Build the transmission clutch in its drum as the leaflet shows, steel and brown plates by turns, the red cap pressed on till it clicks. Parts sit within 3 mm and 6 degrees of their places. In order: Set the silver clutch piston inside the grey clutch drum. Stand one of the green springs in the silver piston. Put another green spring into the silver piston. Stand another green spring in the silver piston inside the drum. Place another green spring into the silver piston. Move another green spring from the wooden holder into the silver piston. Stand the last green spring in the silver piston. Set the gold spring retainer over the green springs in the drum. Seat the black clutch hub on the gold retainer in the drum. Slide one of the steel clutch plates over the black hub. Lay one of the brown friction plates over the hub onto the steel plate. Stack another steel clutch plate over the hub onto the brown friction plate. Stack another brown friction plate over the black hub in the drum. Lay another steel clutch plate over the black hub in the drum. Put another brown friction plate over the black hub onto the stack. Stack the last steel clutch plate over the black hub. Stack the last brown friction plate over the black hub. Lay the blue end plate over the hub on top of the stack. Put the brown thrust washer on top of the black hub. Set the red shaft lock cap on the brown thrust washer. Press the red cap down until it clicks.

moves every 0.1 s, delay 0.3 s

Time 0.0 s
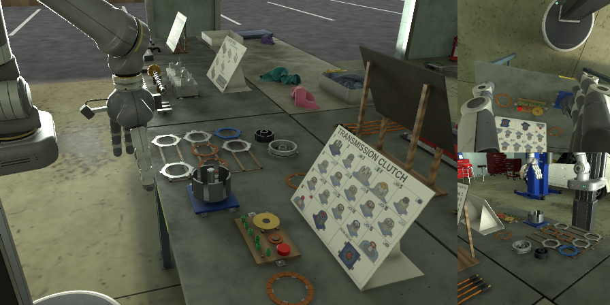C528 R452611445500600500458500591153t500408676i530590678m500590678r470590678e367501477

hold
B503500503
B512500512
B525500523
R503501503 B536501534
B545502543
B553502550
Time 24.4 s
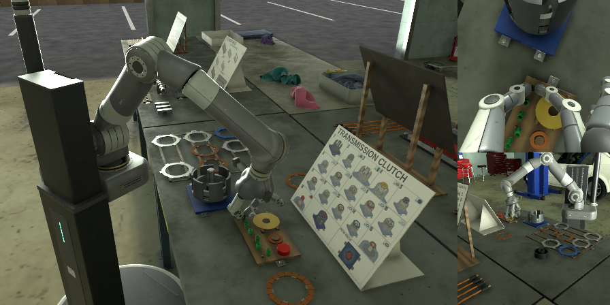C528 R516683498480594528580500560003t500484675i530622658m500510677r470623658e450569511

R485476517500490501500
R476471527500487501500i500506495
R471469532500484500500i500503498r500502498
R470469532500482500500
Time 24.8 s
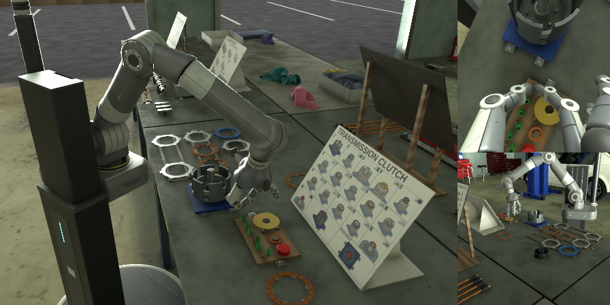C528 R513674500478594526576500565001t500485675i530620660m500510677r470621660e447565514

R470470532500483501500
R470471533500484502500
R469473534500484502500
R470478534501484501500
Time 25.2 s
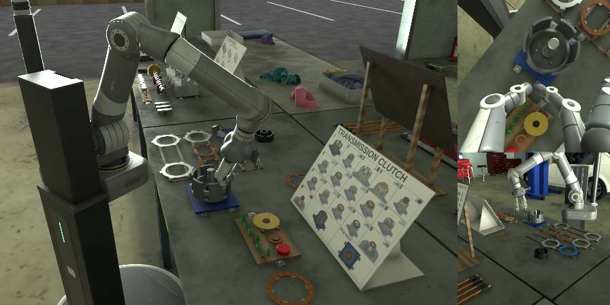C528 R499659516473594519556500583004t500485676i530625656m500512678r470624657e432553530

R473488530501483501500
R477499524500484502500
R484511518500490502500
R490520512501496501500
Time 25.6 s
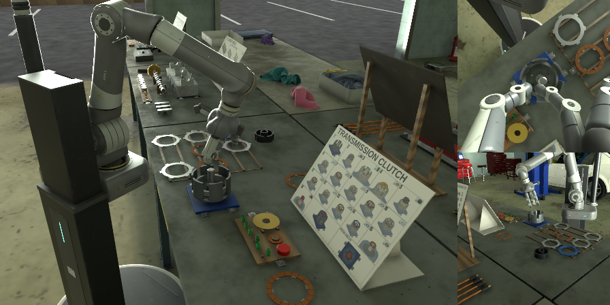C528 R488650529469594512536500593004t500485676i530625657m500512678r470625657e422548540

R495524506
R498527502
R499528501500500500500
R499527500e511504489
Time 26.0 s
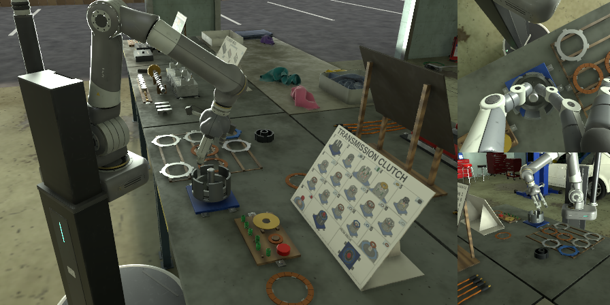C528 R482656536467594508523500597004t500485676i530625657m500512678r470625657e417546545

R500525500
R500521500
R500512501
hold
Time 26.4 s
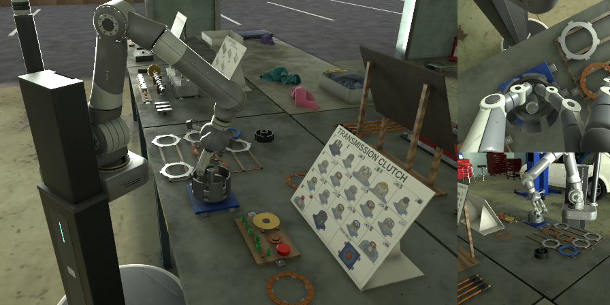C528 R481668537466594508523500597004t500485676i530625657m500512678r470625657e423548541

hold
hold
hold
R500489500t500492500m500509500
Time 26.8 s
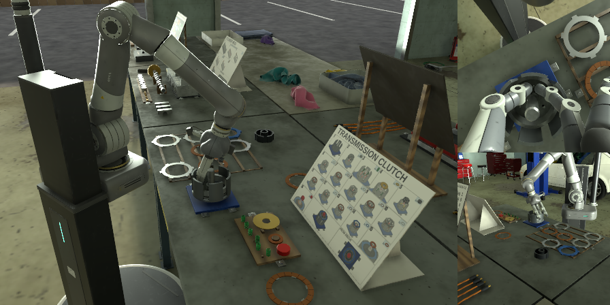C528 R481673537466594508523500597004t500485676i530625657m500512678r470625657e426549538

R500478500
R500472499
R502472498
R507473495
R512477491
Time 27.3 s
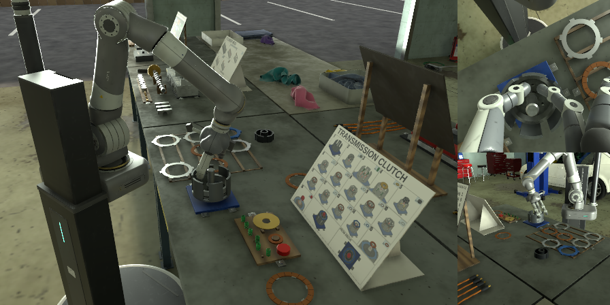C528 R481668537467594508523500597015t500480676i530625657m500518678r470625657e423548540

R523489483
R532500476
R537509473
R537514472e535517471
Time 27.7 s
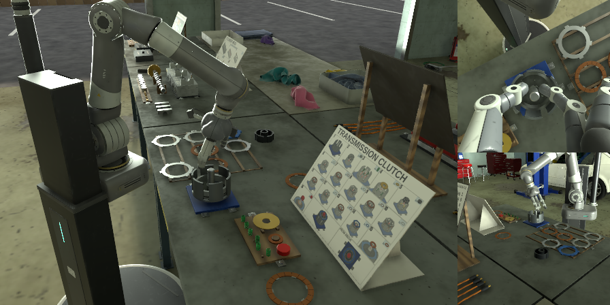C528 R484656534467594508523500597021t500477676i530625657m500521678r470625657e419547543

R537515472
R537515472
R537515472
R535515474
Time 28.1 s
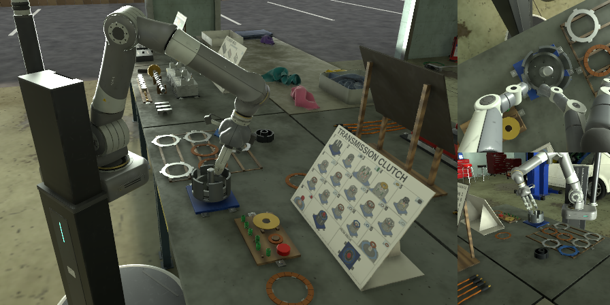C528 R499658523466594508523500597021t500477676i530625657m500521678r470625657e434553531

R527516479
R518515487
R508509494
hold
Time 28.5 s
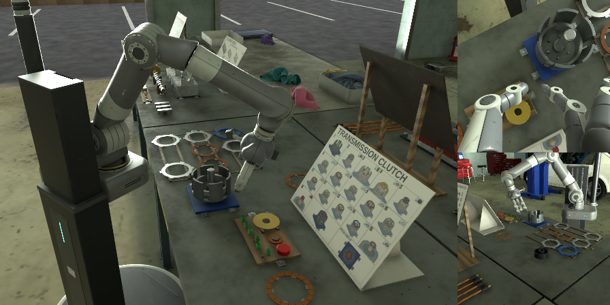C528 R516666508466594509523500597021t500477676i530625657m500521678r470625657e451565520

hold
hold
hold
R505500486
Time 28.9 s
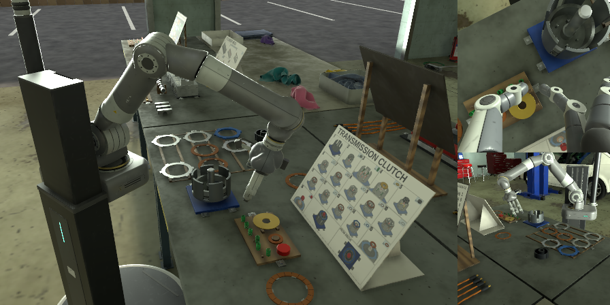C528 R520669506466594508523500597021t500477676i530625657m500521678r470625657e453567518

R509502470
R513506458
R515509453
R515510450
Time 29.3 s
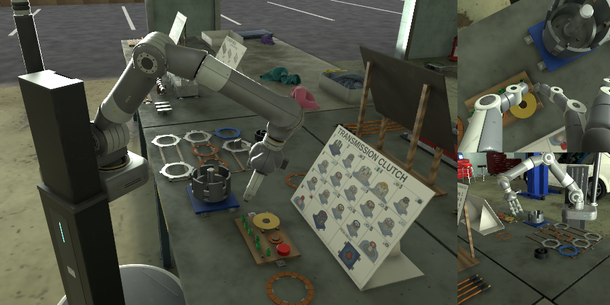C528 R520669504467594508523500597021t500477676i530625657m500521678r470625657e454568518

R514511449e516530477
R514511450
R514510452
R512511462
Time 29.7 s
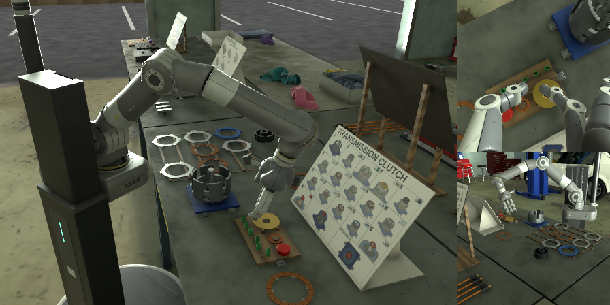C528 R526672483466594508523500597021t500477676i530625657m500521678r470625657e461578510

R508512474
R504508488
hold
hold
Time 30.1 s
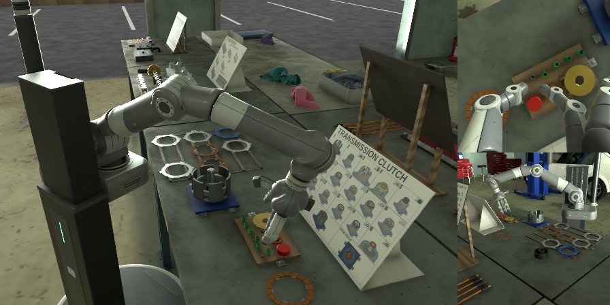C528 R531677463466594509523499597021t500477676i530625657m500521678r470625657e468594501

R500499500
hold
hold
R498504501
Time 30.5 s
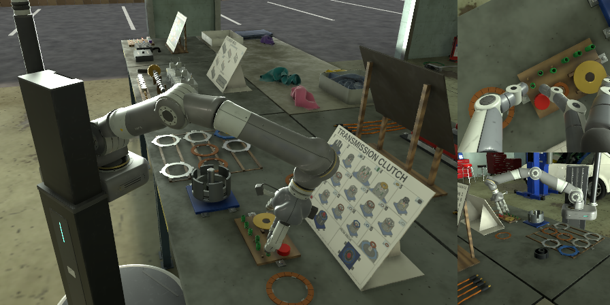C528 R532679459466594508523500597021t500477676i530625657m500521678r470625657e470598500

R497508502
R498509502
R499508501
R500505500
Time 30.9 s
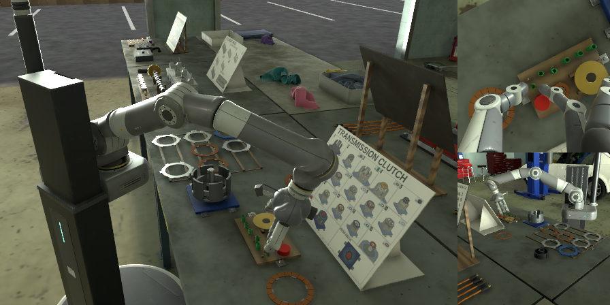C528 R532680459466594508523500597021t500477676i530625657m500521678r470625657e470597500

R500502500
hold
hold
Rt500504500m500496500
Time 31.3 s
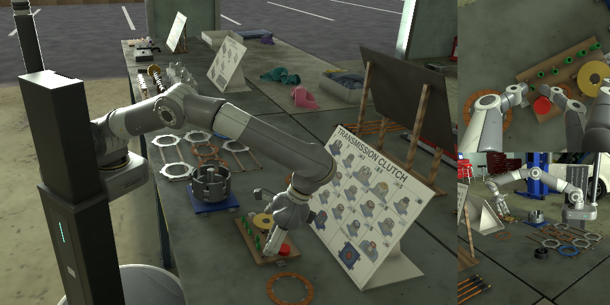C528 R532683460466594508523500597021t500477676i530625657m500521678r470625657e469597499

Rt500505500m500495500
Rt500505500m500495500
Rt500505500m500495500
Rt500501499m500498499
Rt500504499i500498502m500493498r500496503
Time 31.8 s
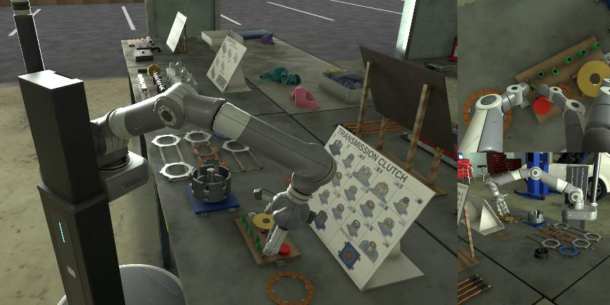C528 R532683460466594508523500597016t500479676i530625657m500518678r470625657e469597499

Rt500501500i500499500m500498500r500499500
Rt500504499i500498501m500495498r500498501
R500499500t500504499i500496503m500495498r500496504
R500493500t500503499i500496503m500496499
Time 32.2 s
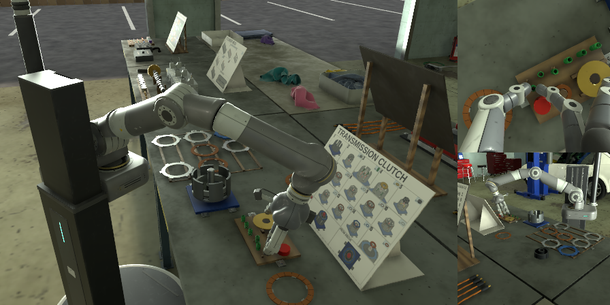C528 R532683460466594508523500597007t500483675i530625657m500513677r470624658e469597499

R499485501i500498501m500498500r500493505
R495482506t500502500i500501500m500498500r500492506
R490482514t500499501i500512490m500504502r500507494
R482483526i500511491
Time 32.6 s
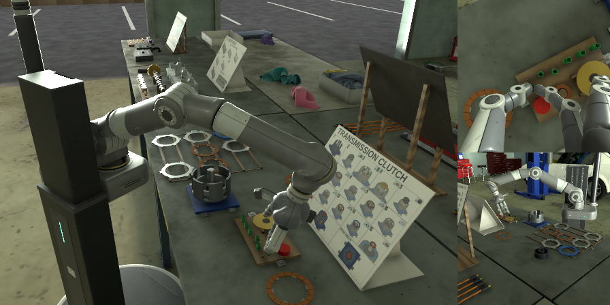C528 R532682460466594508523500597000t500486675i530615665m500509676r470620661e469597500

R475483536i500509493
R471483541e469458515
R475486538
R486493520
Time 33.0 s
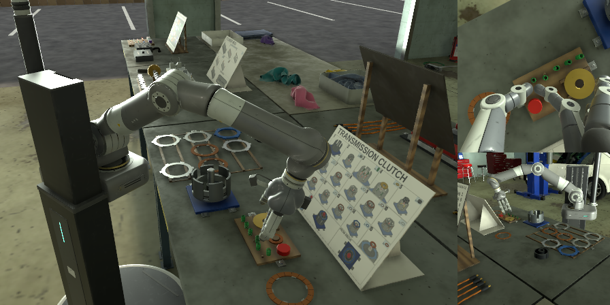C528 R527674466467594508523500597002t500486675i530621660m500511678r470621660e464586503

R497498505i500501499
hold
R502500499500500500500t500495500m500504500
R511497494t500491500i500502498m500508500
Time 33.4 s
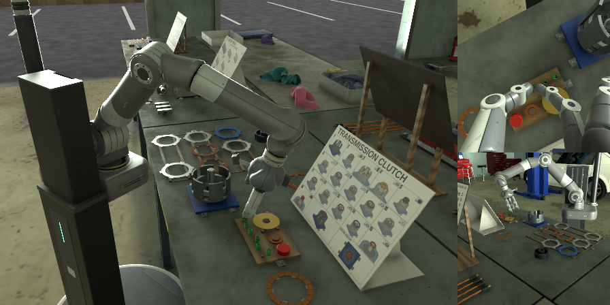C528 R518669481467594507523501597004t500486676i530624658m500513678r470624657e453572509

R522496486
R530498480m500505500
R533499477
R530501480500500500500
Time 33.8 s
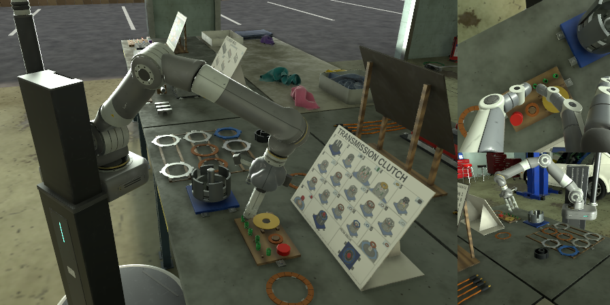C528 R520668480467594507523501597011t500482676i530623658m500516678r470624657e455574509

R524506485
R514506491500500500500
R505503496
hold
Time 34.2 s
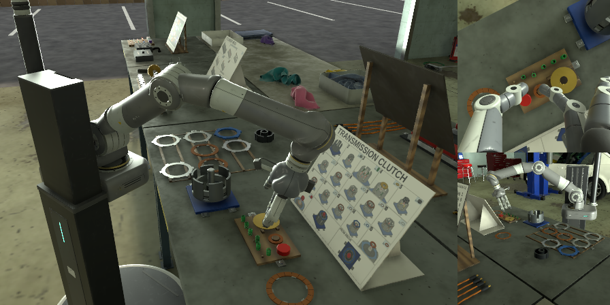C528 R533667470467594508523500597021t500477676i530623659m500521678r470624657e467588505

hold
hold
R495510490
R490520481
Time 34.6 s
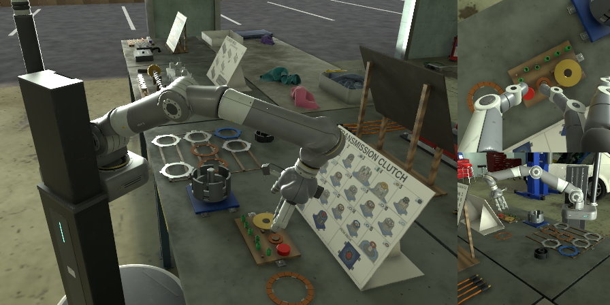C528 R537669468466594508523500597021t500477676i530623659m500521678r470624657e471595505

R490524480
R493522486
R495514493
hold
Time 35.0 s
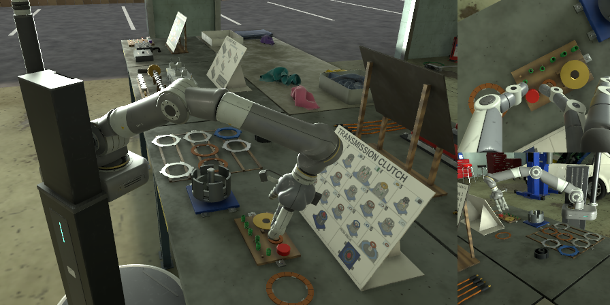C528 R534674464466594508523500597021t500477676i530623659m500521678r470624657e470596502

hold
hold
hold
R500504501
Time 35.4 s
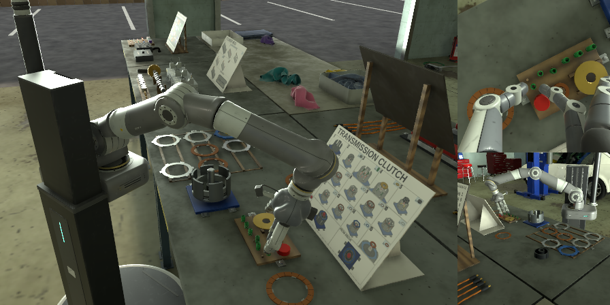C528 R532680460466594508523500597021t500477676i530623659m500521678r470624657e470597500

R500507501
R500508501
R500508501
R500508501
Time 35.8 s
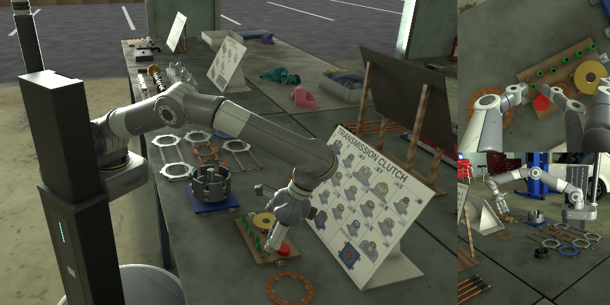C528 R532680460467594508523500597021t500477676i530623659m500521678r470624657e470597500

R500507500
R500504500
R500501500
hold
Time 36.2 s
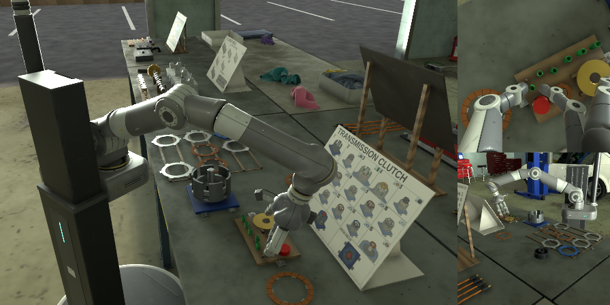C528 R532684460466594508523500597021t500477676i530623659m500521678r470624657e470598499

hold
Rt500504500i500502498m500495500
hold
Rt500504500m500495500
Rt500504500m500495500
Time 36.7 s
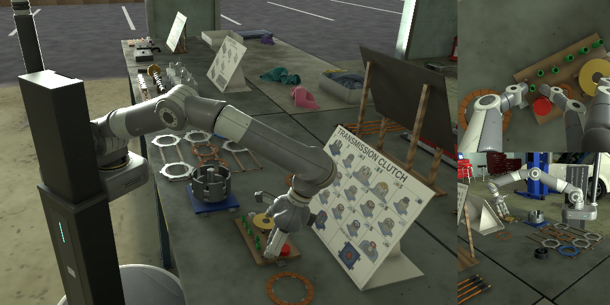C528 R532685460466594508523500597021t500477676i530623659m500521678r470624657e470599499

Rt500504500
Rt500499500m500499499
Rt500502499i500501499m500495497r500499501
Rt500505498i500498502m500490496r500493506
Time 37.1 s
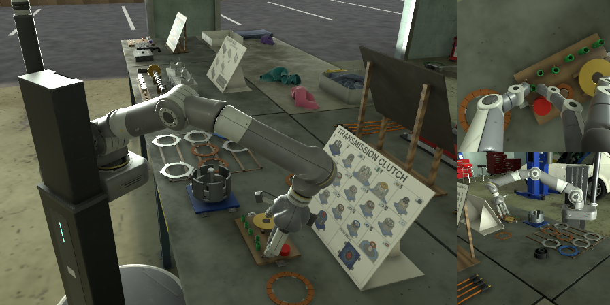C528 R532685460467594508523500597010t500481676i530622659m500515679r470624657e470599499

Rt500507497i500494505m500489496
Rt500507497i500492506r500492506
R500496500t500507497i500492506r500492506
R500488500i500494504r500492506
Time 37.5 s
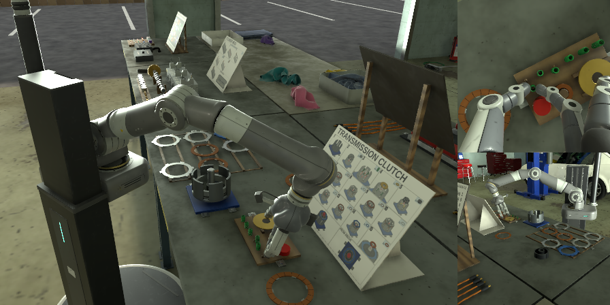C528 R532685460467594508523500597008t500482676i530620661m500513677r470621660e470599499

R498483503r500492505
R493482509r500492505e490483502
R486482520i500503498r500492505
R478482531r500492505
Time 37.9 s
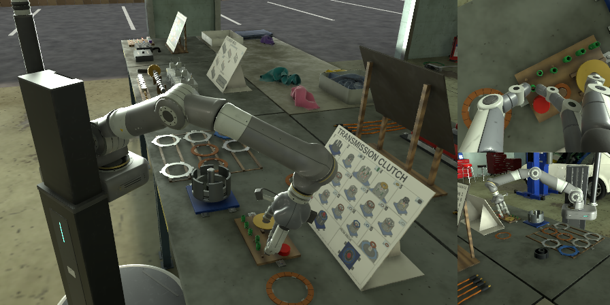C528 R532682460467594508523500597007t500482675i530607671m500513677r470611668e470598500

R473482540
R470483542
R470483541
R470483542
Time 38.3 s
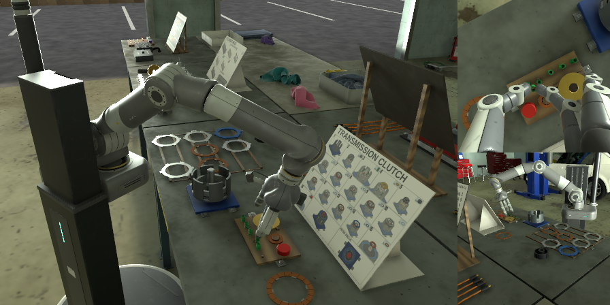C528 R525674471467594508523500597007t500482675i530605672m500513677r470601674e463585503

R471483542e471470520
R470483542e471473521
R470483542e471475524
R471483543
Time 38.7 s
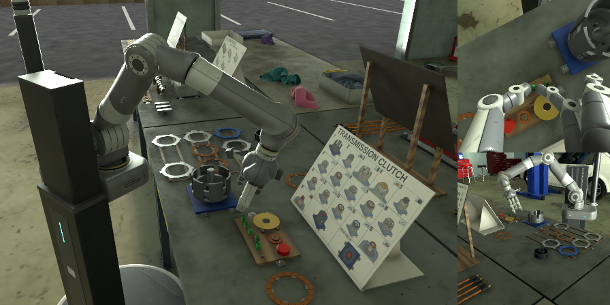C528 R512667490467594507523501597007t500482675i530605672m500513677r470599675e450567513

R471483542
R471484542
R471484542
R471484542
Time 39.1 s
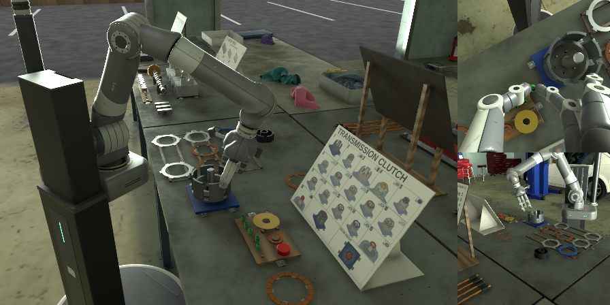C528 R500660509467594507523501597007t500482675i530605672m500513677r470599675e436555524

R474491539
R479504532
R486515521
R493523511
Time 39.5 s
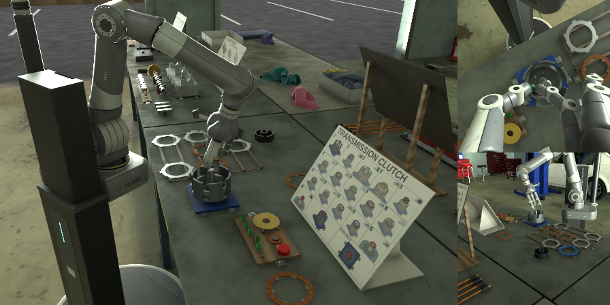C528 R487653528467594507523501597007t500482675i530606672m500513677r470599675e423548539

R497527505
R499528501
R500526500
R500524500
